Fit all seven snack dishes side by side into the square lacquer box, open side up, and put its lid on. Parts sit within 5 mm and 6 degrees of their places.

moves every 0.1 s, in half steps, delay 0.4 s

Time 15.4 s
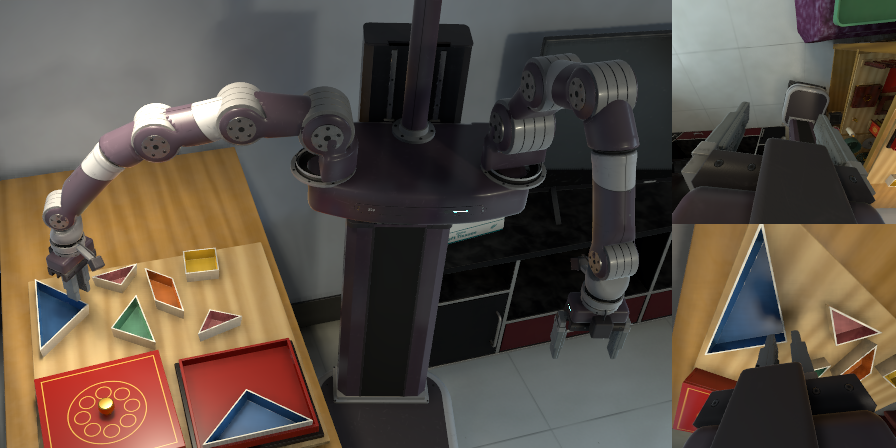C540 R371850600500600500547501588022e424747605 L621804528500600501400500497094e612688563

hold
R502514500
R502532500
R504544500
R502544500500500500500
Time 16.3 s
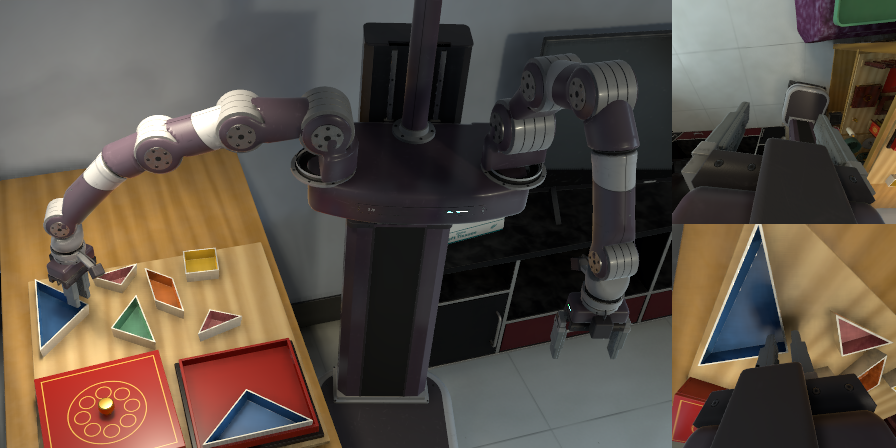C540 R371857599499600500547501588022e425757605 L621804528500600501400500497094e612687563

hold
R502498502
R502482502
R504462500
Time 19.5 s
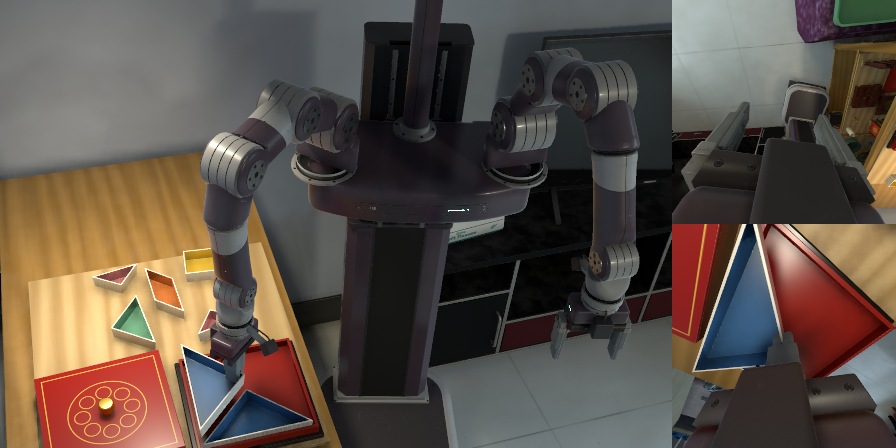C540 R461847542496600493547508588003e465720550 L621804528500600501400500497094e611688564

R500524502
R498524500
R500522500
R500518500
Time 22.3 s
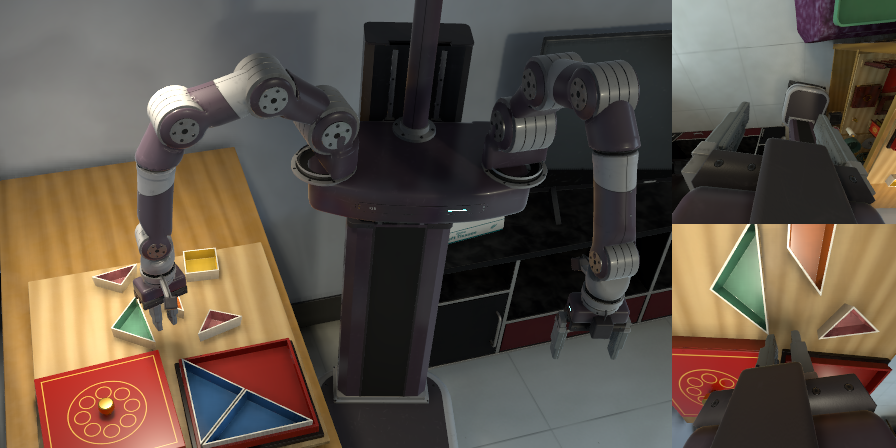C540 R418847580500600499586501552022e436723588 L621804528500600501400500497094e612687563

hold
hold
hold
hold
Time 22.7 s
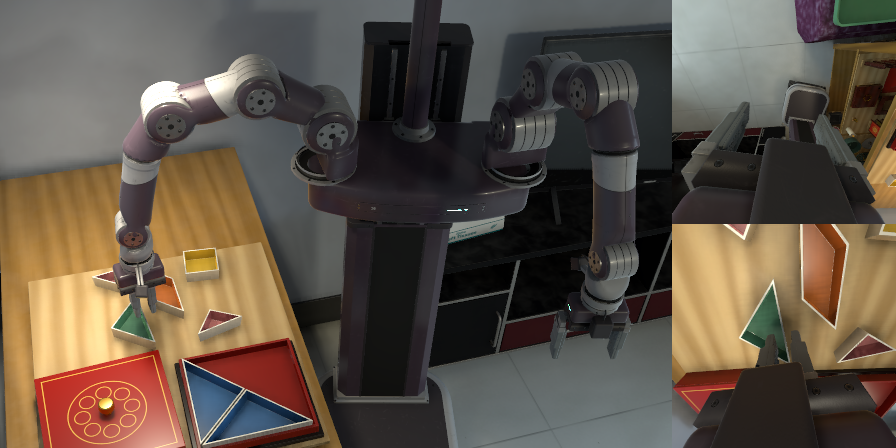C540 R408850589499600499591501542022e432727595 L621804528500600501400500497094e612687563

R504514500502500500500
R504532498
R504544498500502500500
R502546500
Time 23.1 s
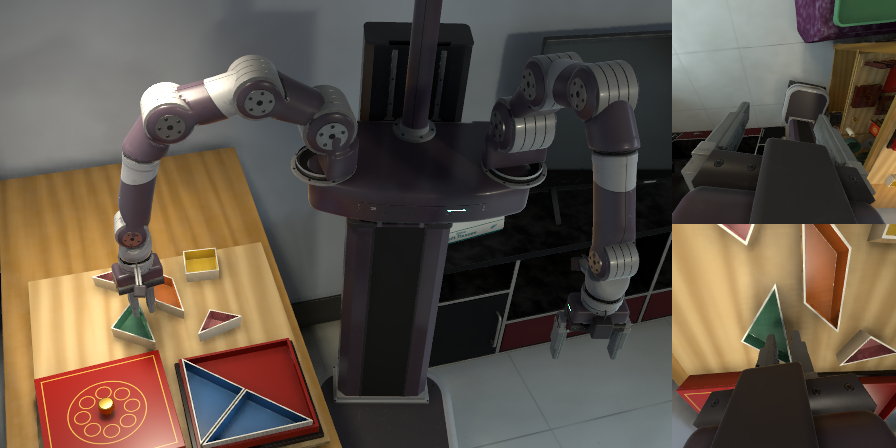C540 R408850589499600499591501542022e432727595 L621804528500600501400500497094e612687563

R502532502
R502514502500500500478
R502502502
hold
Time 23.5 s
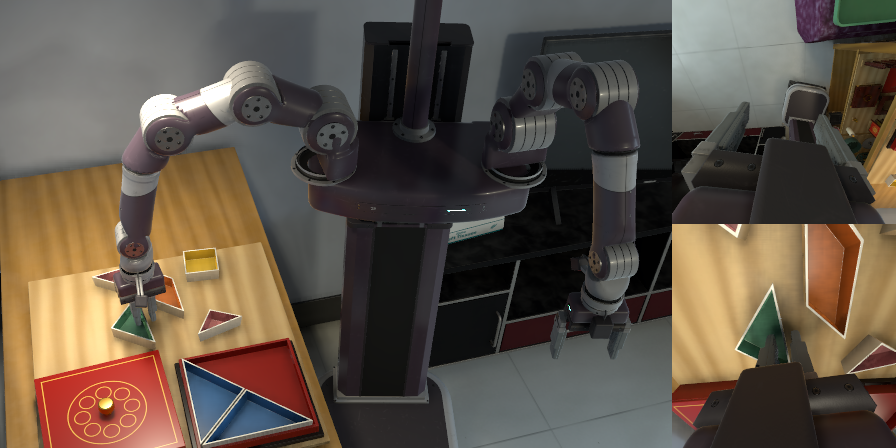C540 R409857588500600500591500541022e431733594 L621804528500600501400500497094e612687563

R504502502
R504500502500500498500
R504484502
R506466502500498498500
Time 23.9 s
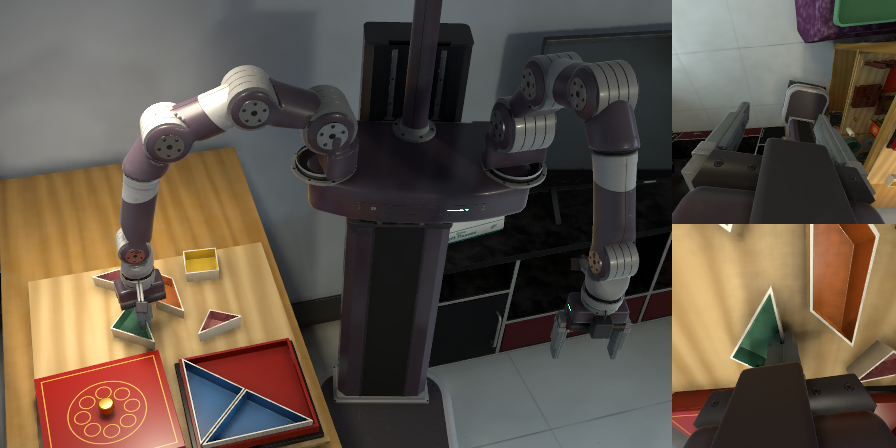C540 R408860588498600500591501541003e431737594 L621804528500600501400500497094e612687563

R508444499500490498500
R516434495500478500500
R525438492500464500500
R531450488500452500500
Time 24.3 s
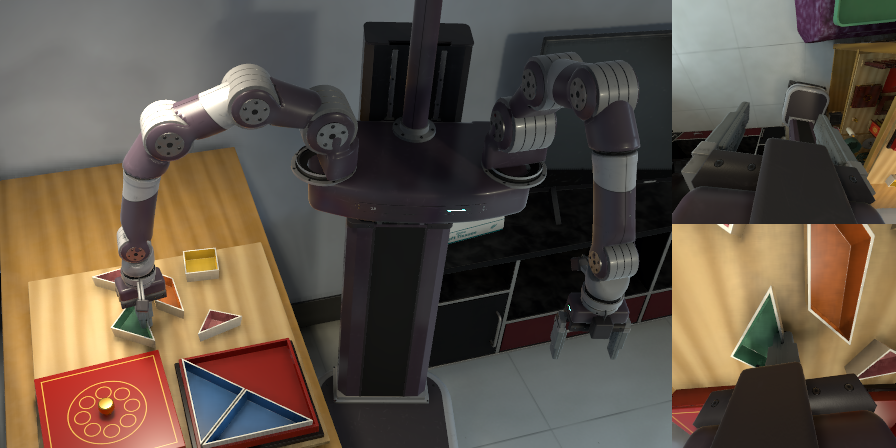C540 R409857588499600500591501542002e431734594 L621804528500600501400500497094e612687563

R535470485500444498500
R538488483500440498500
R540498483500436500500
R541498483500436500500
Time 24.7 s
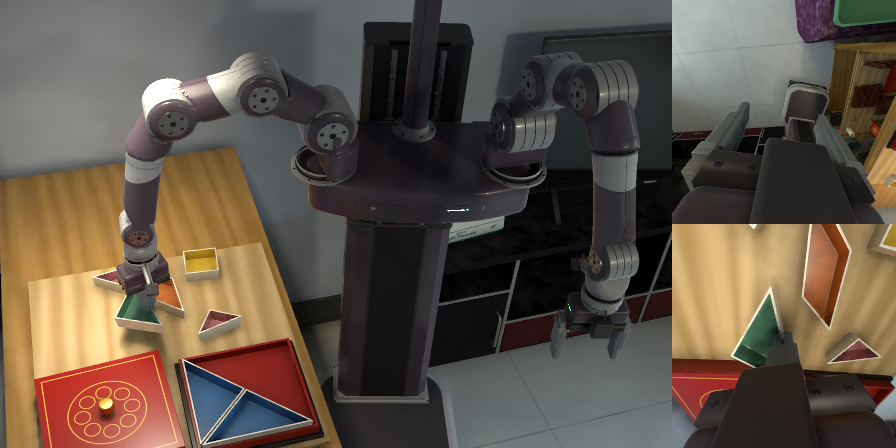C540 R413845586499600500578501563002e434722592 L621804528500600501400500497094e612687563

R540496483500436500500
R541498485500438500500
R541498485500438500500
R540498483500438500500
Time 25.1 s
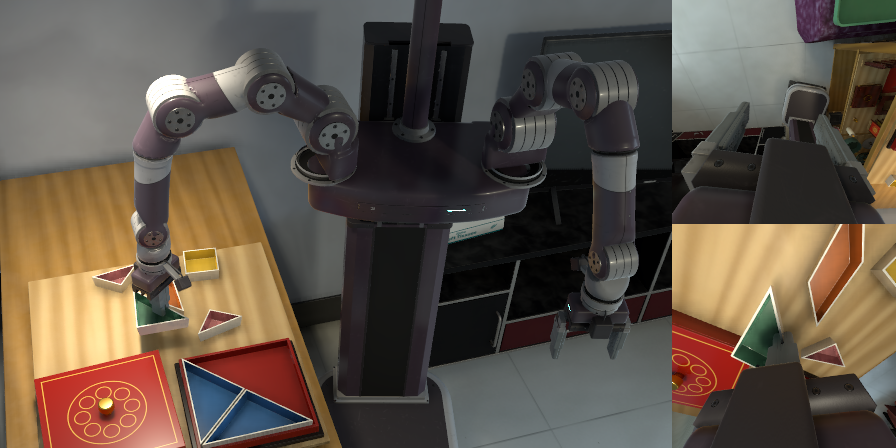C540 R420844583499600500548501588002e436720589 L621804528500600501400500497094e612687563

R541498483500438498500
R541496483498438500500e497492468 Le500504506
R541498485498436500500e495494467
R541500487500438500500e507498468
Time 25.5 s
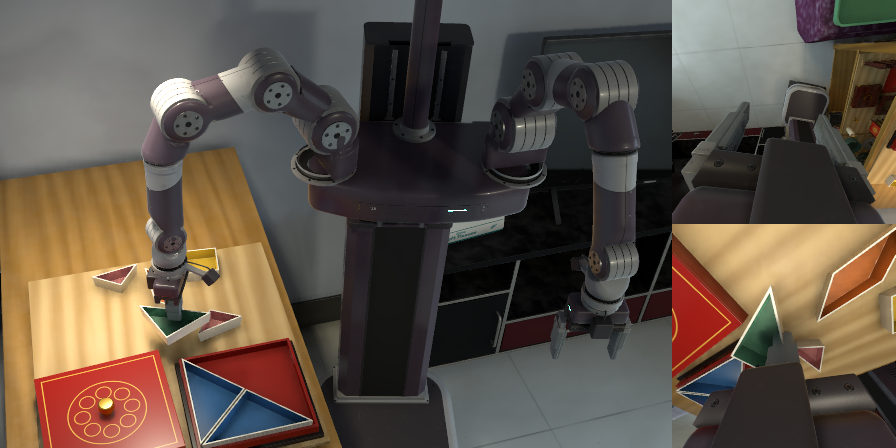C540 R429844579499600500498500600002e441719584 L621804528500600501400500497094e612687563

R541498485500438500500e515500469
R541498485500436500500e517500469 Le500502502
R541498485500436500500
R541498485500436500500
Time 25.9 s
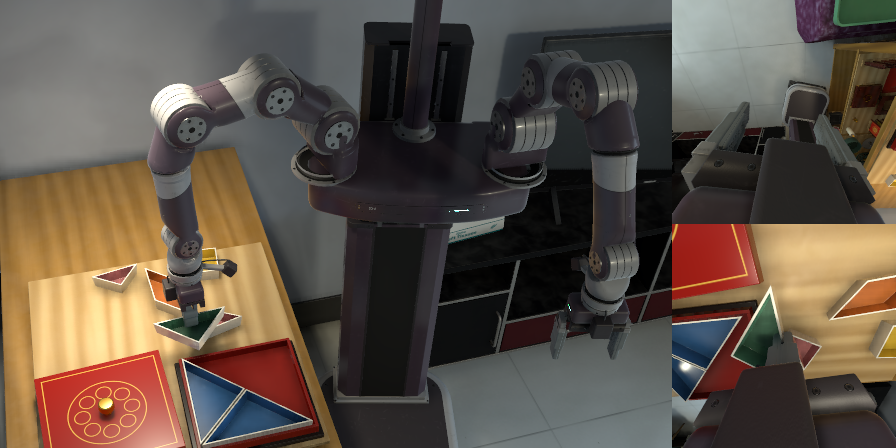C540 R437844575499600500454500589002e442718577 L621804528500600501400500497094e611687563

R540496483500438500500
R539498485500438500500
R539498485500438498500
R540498483498438498500
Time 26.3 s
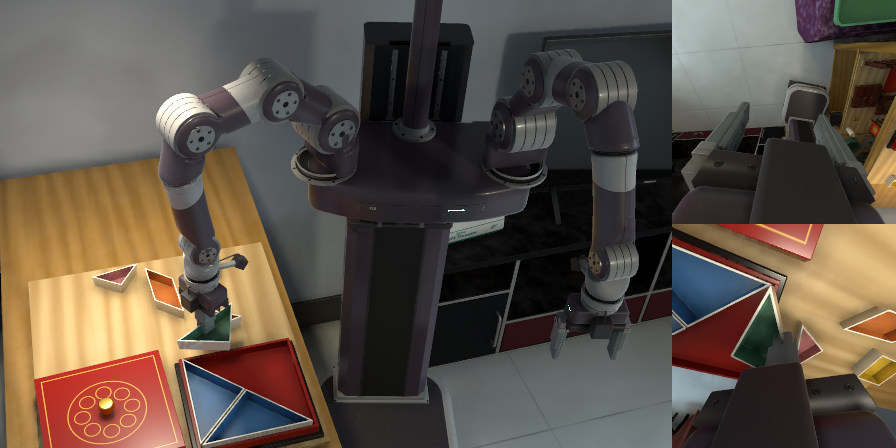C540 R445844572499600500422499563002e445718572 L621804528500600501400500497094e611688563

R540498483498438500500
R539498485500438500500
R539498485500438500500
R540496483500438498500
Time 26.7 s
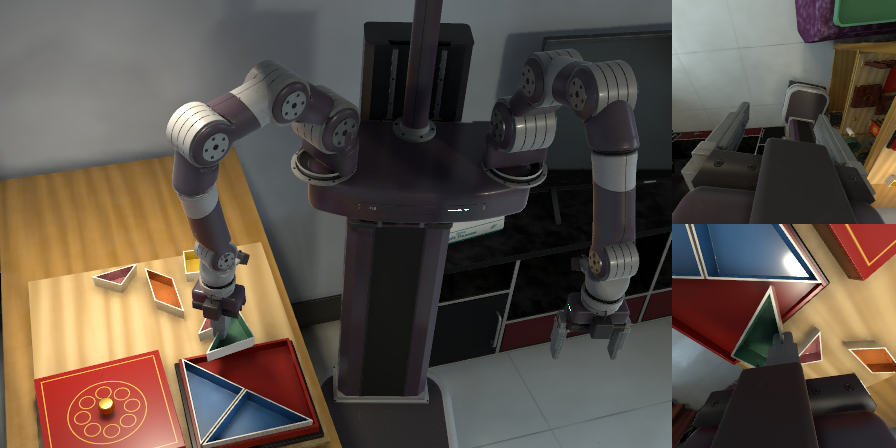C540 R453844568499600500402499522002e450718566 L621804528500600501400500497094e611688563

R540496483500436498500
R539498485500436498500
R539500485500438498500
R539500485500440496500
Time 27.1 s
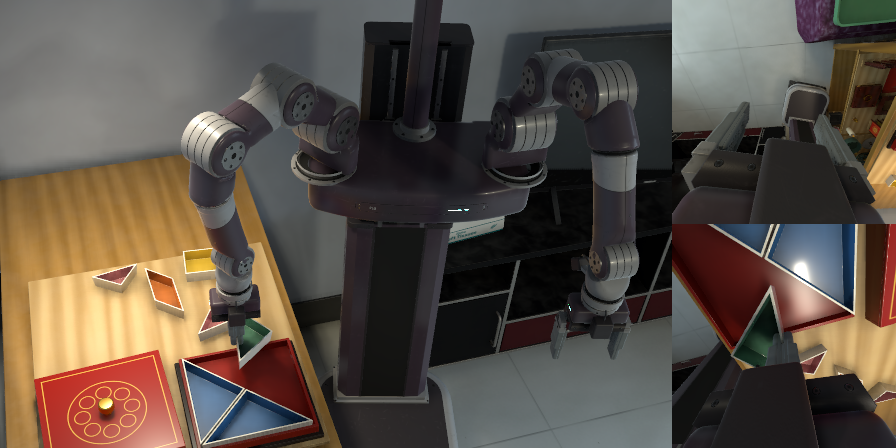C540 R462844564499600500404499471002e459718559 L621804528500600501400500497094e611688563

R537502487502444496500
R533504491504450494500
R525508494506462495500
R516510495506474495500
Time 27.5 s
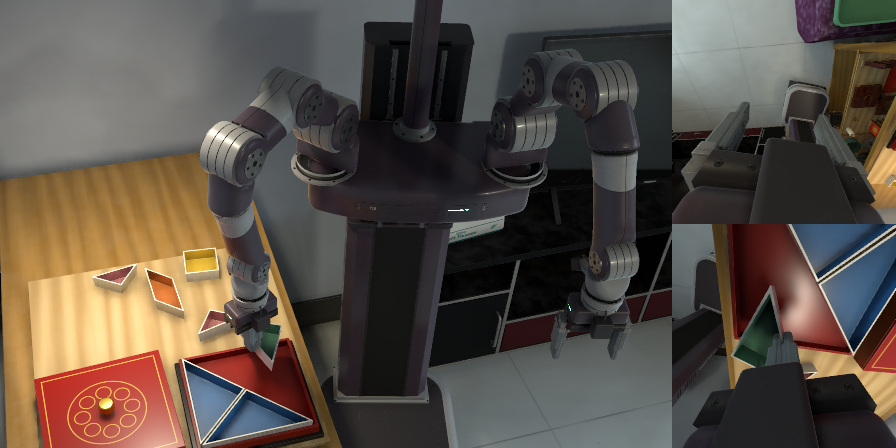C540 R471844560500600501428501431002e467718553 L621804528500600501400500497094e611687563

R508508499504486496500
hold
R500498502
hold
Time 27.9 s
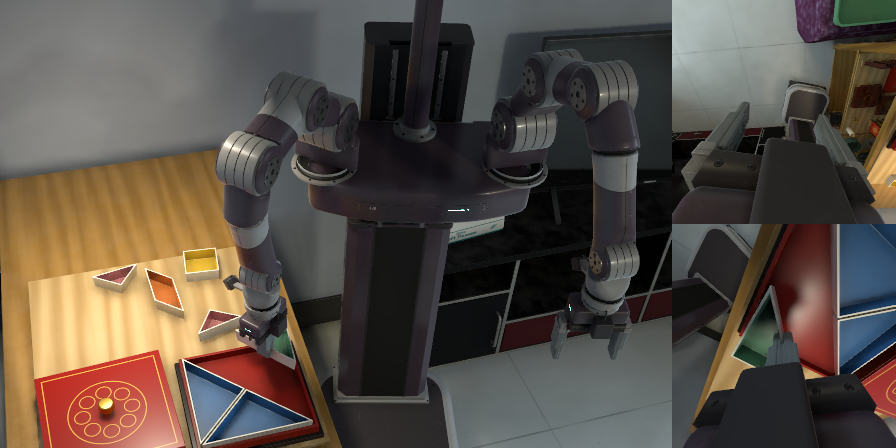C540 R476846558503600506451506413002e472720549 L621804528500600501400500497094e611687563

R500498502
R500508502
R498516502498500500500
R500522504
R500522504
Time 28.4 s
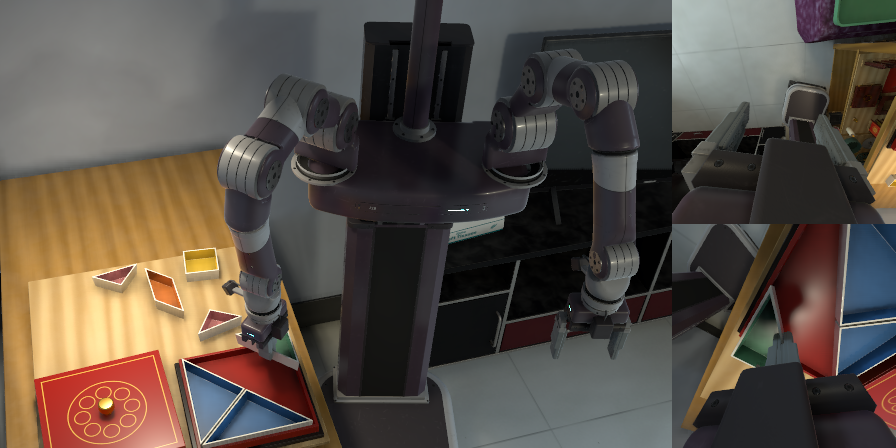C540 R476847558503600507453507412002e472721549 L621804528500600501400500497094e611687563

R502524504
R502524506
R504522504
R503520506
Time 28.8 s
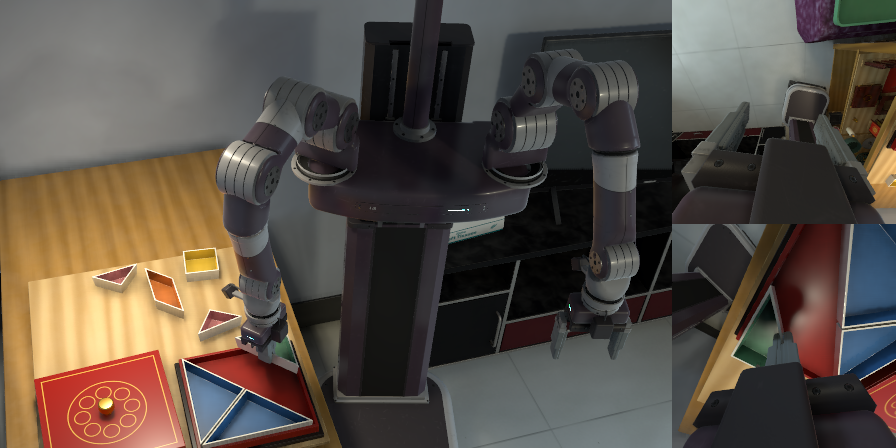C540 R476851558504600506453507412002e471725549 L621804528500600501400500497094e611687563

R502512504
R502506504500500500520
hold
R500500502
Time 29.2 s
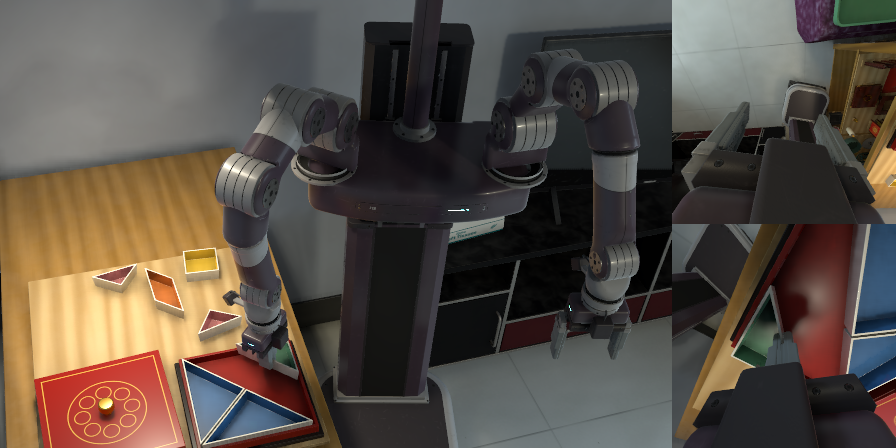C540 R477856559503600506453507412002e471731548 L621804528500600501400500497094e611687563

hold
hold
R500498500
hold
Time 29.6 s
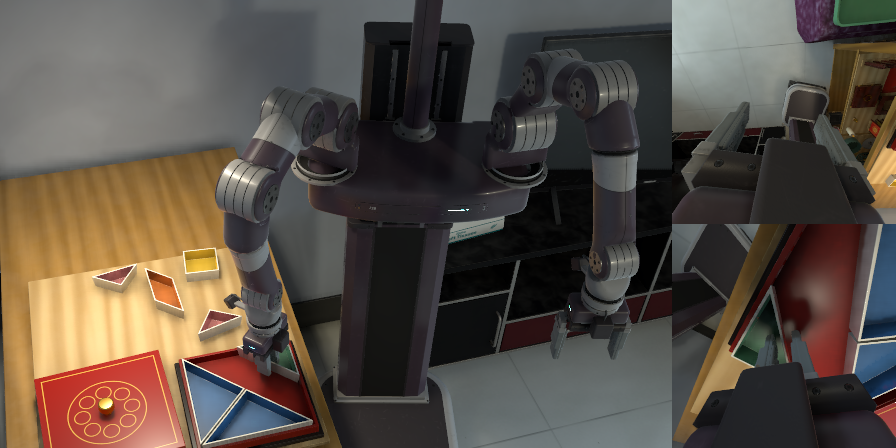C540 R477858559503600506453507412022e471732548 L621804528500600501400500497094e611687563

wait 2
R500466500494500505500
R496438500487502509500
R485440511490510505500
R470460526496522502500
R447480540500536500500
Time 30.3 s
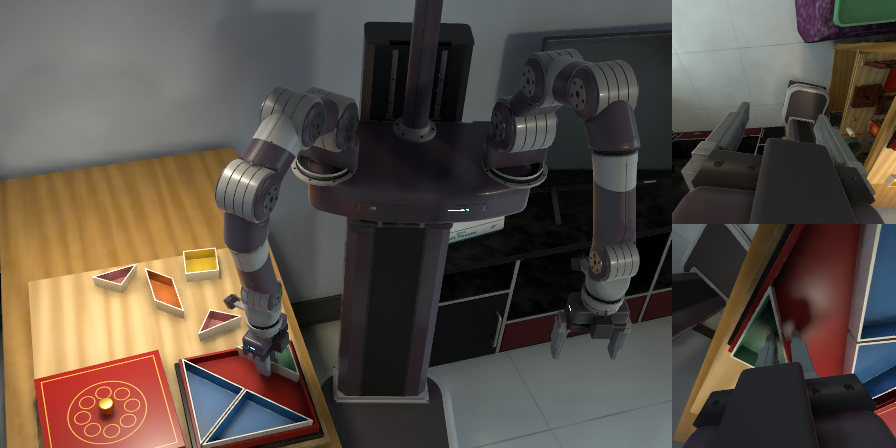C540 R477856559502600504453505412022e472729548 L621804528500600501400500497094e611688563

R430494552500548500500
R419500562500556500500
R412500565502562500500
R410498569502564500500
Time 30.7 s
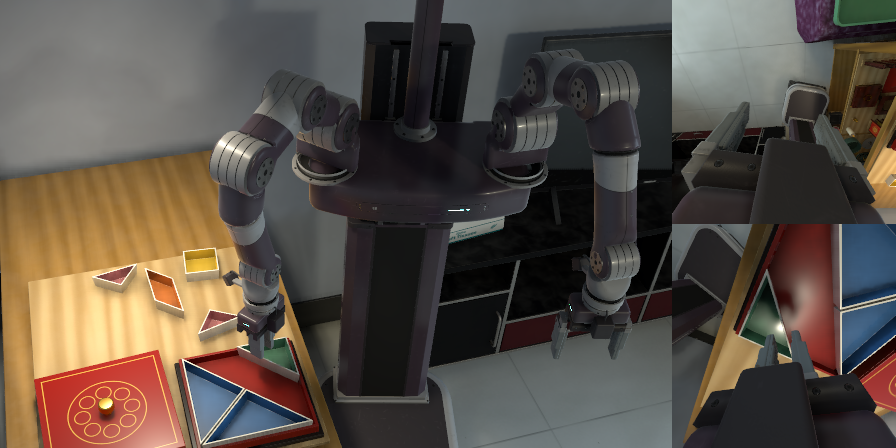C540 R470846563500600499440499420022e465721555 L621804528499600501400499497094e611688563

R410498571502566502500
R410498571502566502500
R410500567502564502500
R410500567502564500500
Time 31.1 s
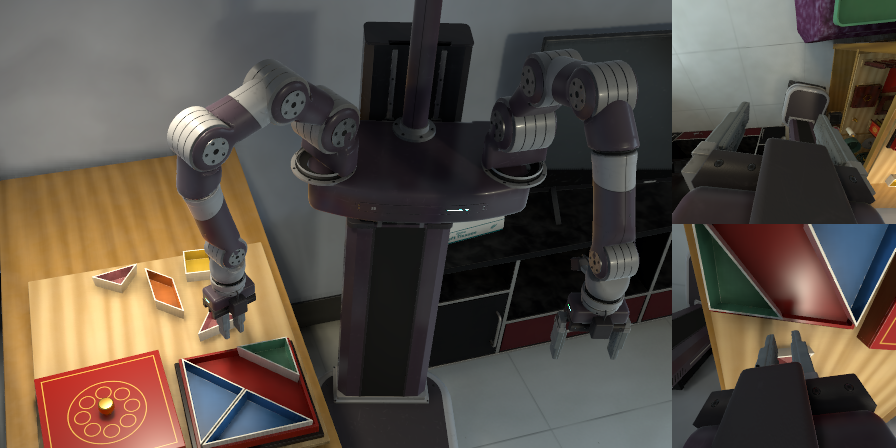C540 R452847576500600499412500452022e446720572 L621804528500600501400500497094e611688563

R410498567502564502500
R408498569500564502500
R408498567500564502500e482510569 Le500500498
R412500567500564500500
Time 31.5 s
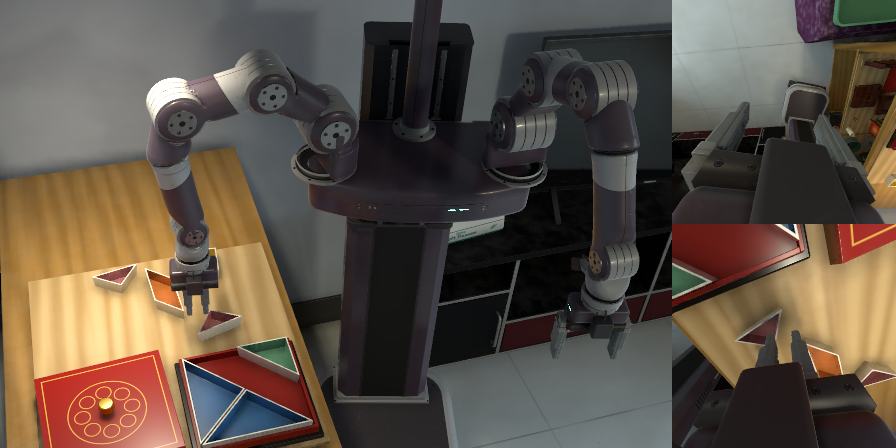C540 R435847588500600500400500491022e437720587 L621804528500600501400500497094e611688563

R414500571502564500500
R410498571502564500500
R410498569502562502500
R417498563502560502500
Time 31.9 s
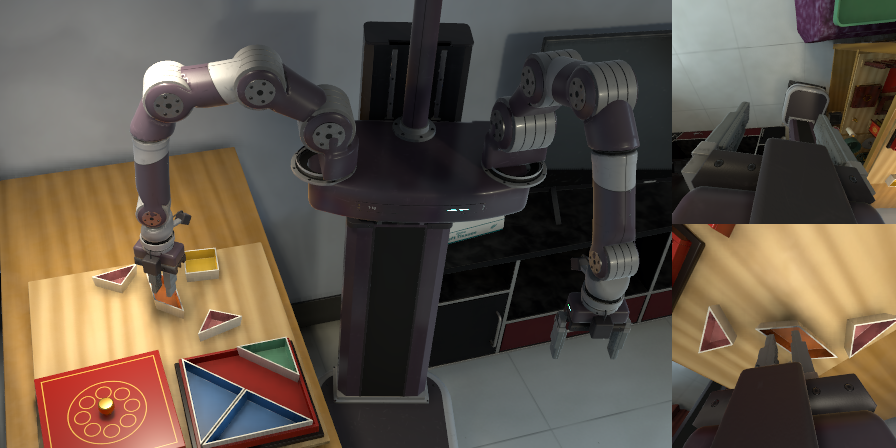C540 R416846602500600499407500537022e432721602 L621804528500600501400500497094e612688563

R427500556502554502500
R444512544502540502500
R464522529500526502500
R481518514500514502500
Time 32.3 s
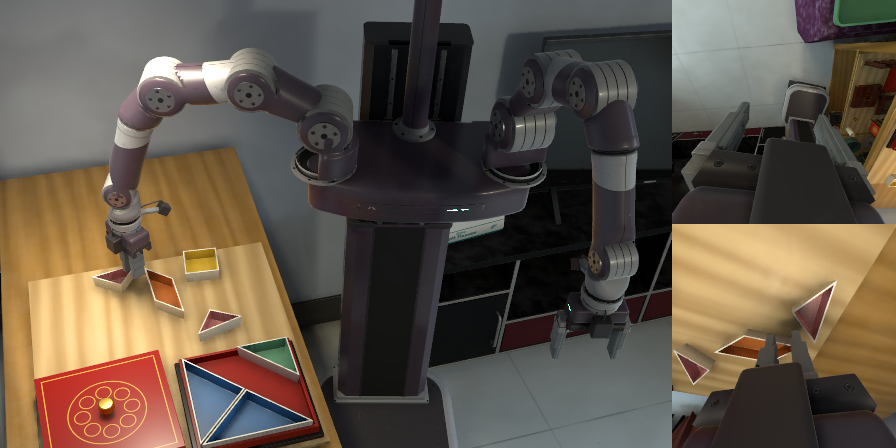C540 R397847616500600500433500574022e428726614 L621804528500600501400500497094e612687563

hold
hold
hold
hold
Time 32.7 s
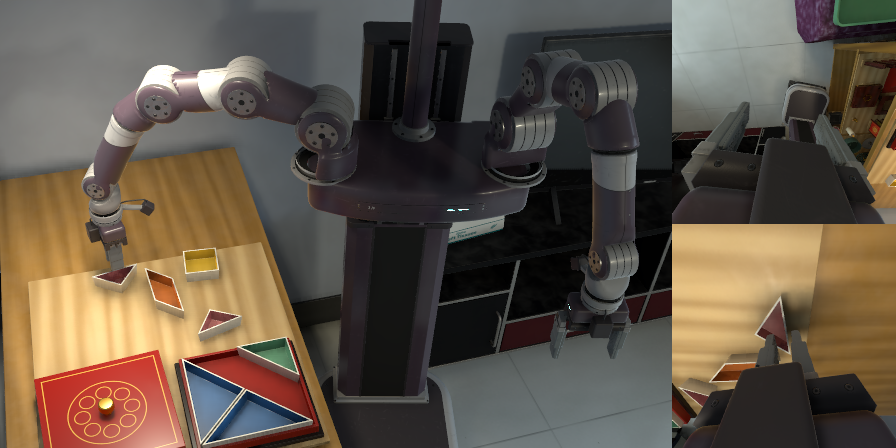C540 R386850624500600500455500589022e425735620 L621804528500600501400500497094e612688563

hold
R502498500
hold
hold
R502514498
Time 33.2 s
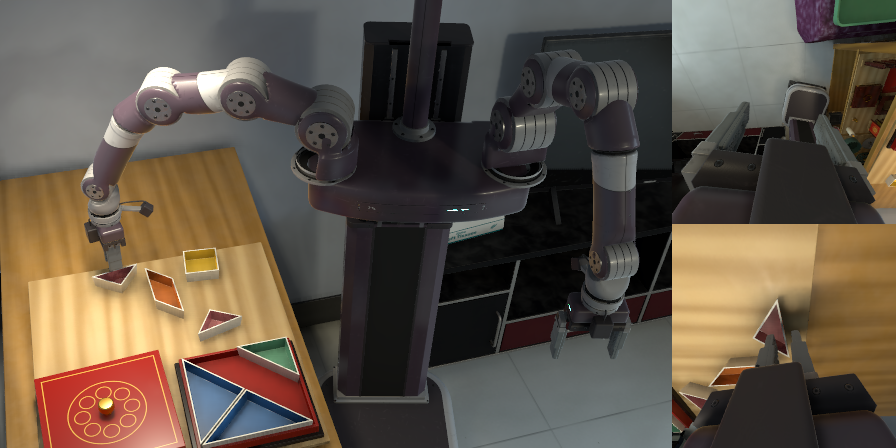C540 R386850624499600500455500589022e425736620 L621804528500600501400500497094e612688563

R500530498
R500532498
R500524500500500500500
R502516500
R502508502500500500478
R502502502
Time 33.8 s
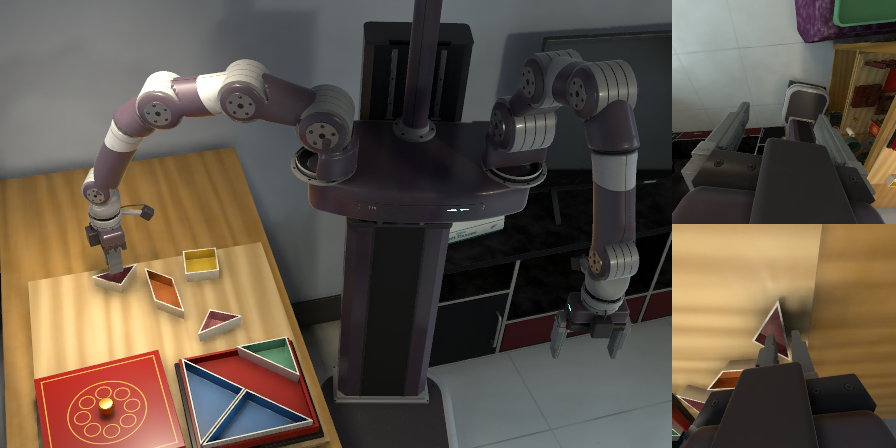C540 R386854624500600500455500589022e425741620 L621804528500600501400500497094e611687563

hold
hold
R502498502
R502482502
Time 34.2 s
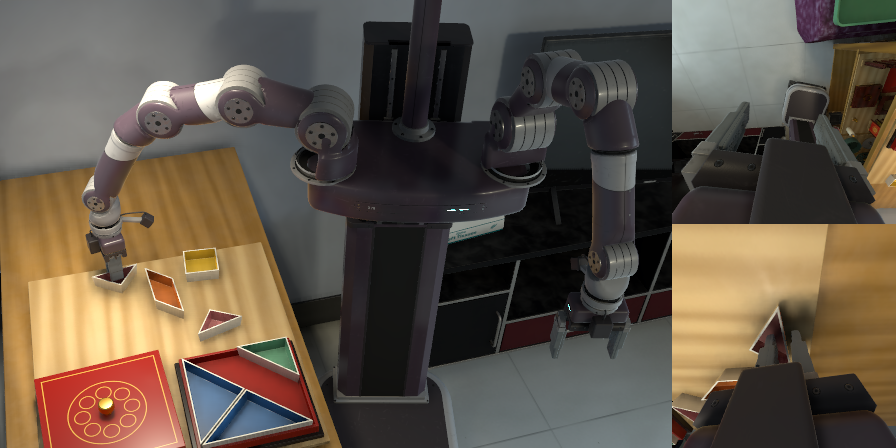C540 R386857624500600500455500589003e425743620 L621804528500600501400500497094e612688563

R504462498
R515442485500502500500
R533434469
R552440448500504500500
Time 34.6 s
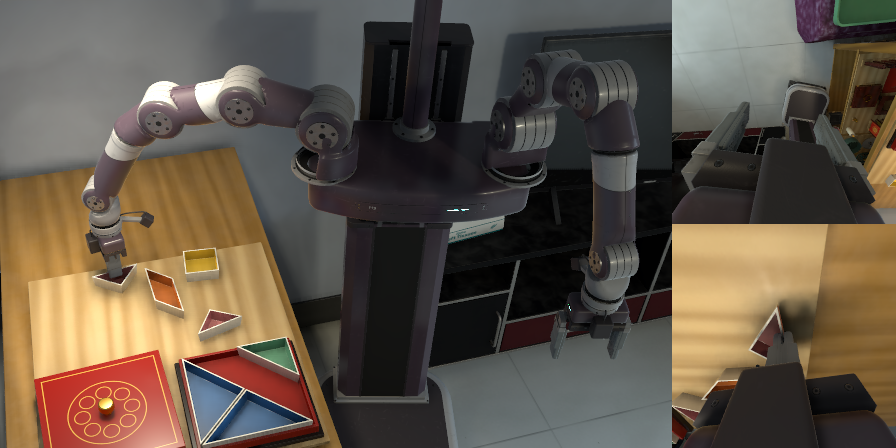C540 R386857624500600500455500589002e425742620 L621804528500600501400500497094e611688563

R570454431500506498500
R583474416500508498500
R590490411500508498500
R592498409498506498500
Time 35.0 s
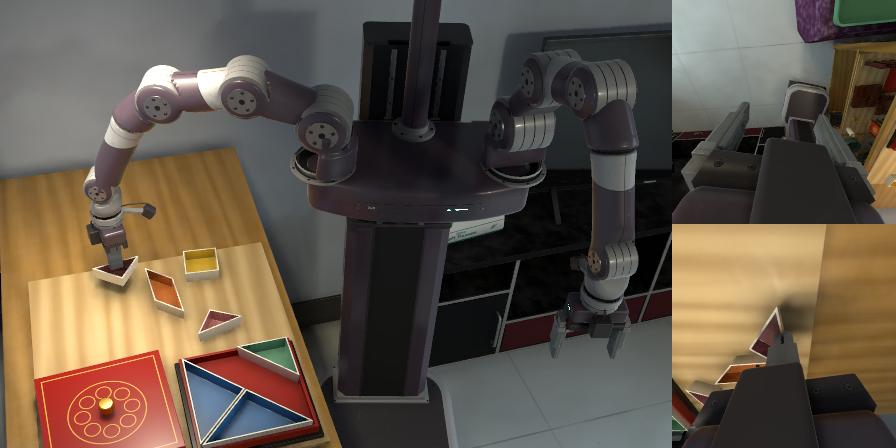C540 R389847621499600500456500590002e426731618 L621804528500600501400500497094e612688563

R592498409498506500500
R594498409498508500500
R594498409498508498500
R594498407496508498500e551494418 Le500500498
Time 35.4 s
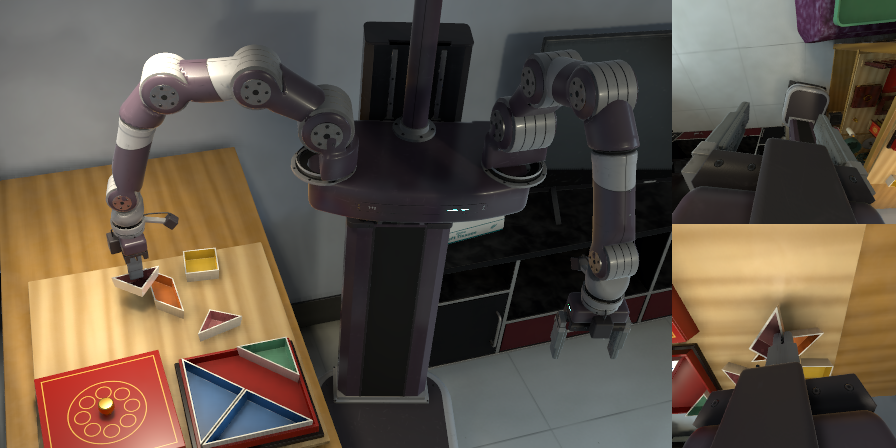C540 R407841602499600501461499592002e432718602 L621804528500600501400500497094e611687563

R592498409496508498500e572500430 Le500500496
R585500415494506498500
R575500422490504495500
R557504440488504495500
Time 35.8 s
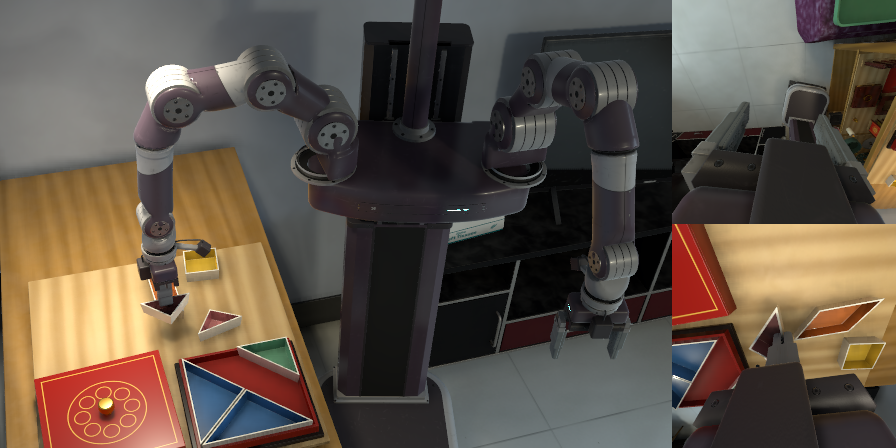C540 R426842583499600500466500594002e440716585 L621804528500600501400500497094e611687563

R539508459490504495500
R520506478492502497500
hold
hold
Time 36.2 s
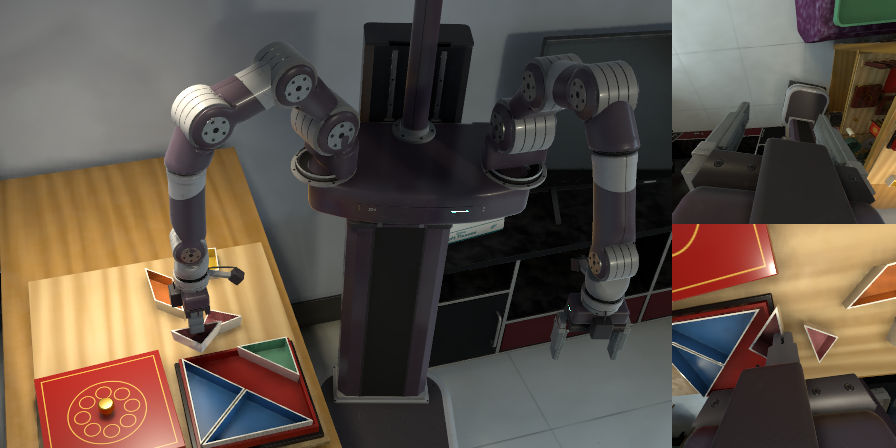C540 R443842566500600496470504595002e456718577 L621804527500600501400500497094e612687563

hold
hold
hold
hold
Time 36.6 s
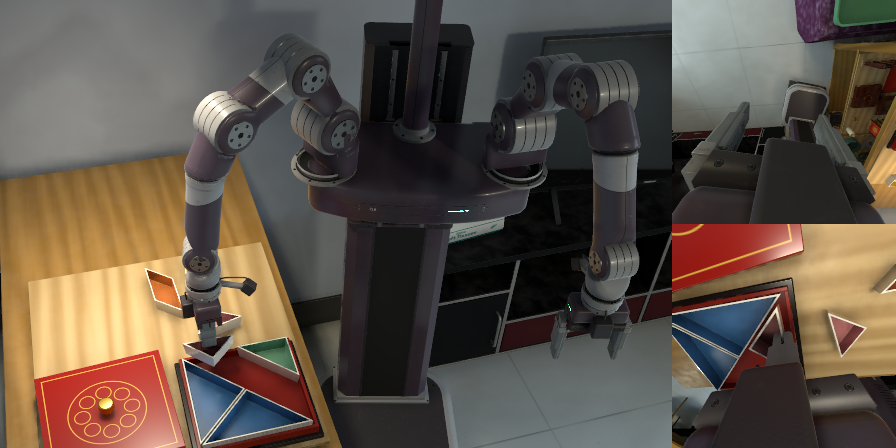C540 R446844562502600492471508595002e460720578 L621804528500600501400500497094e612687563

R500498504
hold
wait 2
R502508502
R502520504502500500500
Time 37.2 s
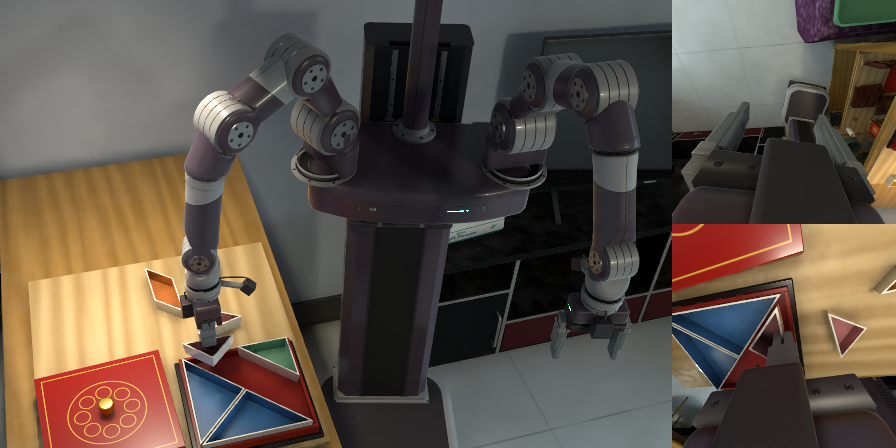C540 R446844562502600492471508595002e460720578 L621804528500600501400500497094e612687563

R504526504
R502524502
R500524502
R498524504
R498522504
